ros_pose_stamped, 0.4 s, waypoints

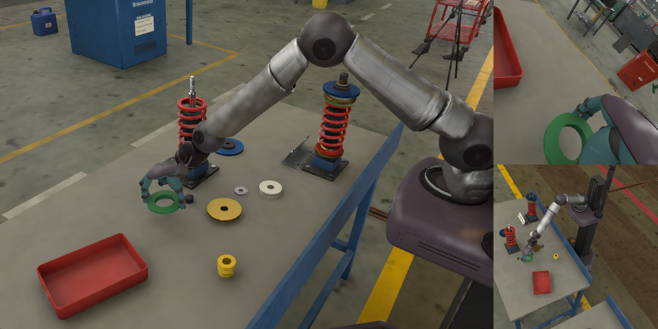R 680 218 799, 0 0 -100, 95 31 0, 83, tips 15 -4 125, 24 94 126, 6 95 125, -10 43 56, -22 42 51. Base. Camera 65 869 1502, 42 -72 -55, -84 -54 7
pose: {position: {x: 0.6802, y: 0.2176, z: 0.7990}, orientation: {x: -0.586, y: -0.810, z: 0.001, w: 0.000}}
gripper: {position: 0.0832}
thumb: {thumb_x: 0.0148, thumb_y: -0.0040, thumb_z: 0.1247}
index: {index_x: 0.0238, index_y: 0.0938, index_z: 0.1257}
middle: {middle_x: 0.0061, middle_y: 0.0946, middle_z: 0.1254}
ring: {ring_x: -0.0105, ring_y: 0.0433, ring_z: 0.0556}
little: {little_x: -0.0222, little_y: 0.0416, little_z: 0.0510}
base: {forward: 0.0000, left: 0.0000, turn_left: 0.000}

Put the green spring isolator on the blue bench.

pose: {position: {x: 0.6800, y: 0.2177, z: 0.7566}, orientation: {x: -0.587, y: -0.810, z: -0.001, w: 0.000}}
gripper: {position: 0.0687}
thumb: {thumb_x: 0.0158, thumb_y: 0.0050, thumb_z: 0.1257}
index: {index_x: 0.0228, index_y: 0.0868, index_z: 0.1257}
middle: {middle_x: 0.0061, middle_y: 0.0906, middle_z: 0.1254}
ring: {ring_x: -0.0107, ring_y: 0.0436, ring_z: 0.0554}
little: {little_x: -0.0217, little_y: 0.0416, little_z: 0.0510}
base: {forward: -0.0001, left: 0.0001, turn_left: 0.000}
